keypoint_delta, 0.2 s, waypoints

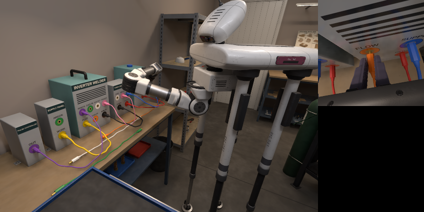R -133 396 1262, -56 77 29, 47 0 88, 14. Base. Camera 558, 1 39 92, 100 -3 0

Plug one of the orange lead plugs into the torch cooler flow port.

R498501500506499513494499489 B500500500
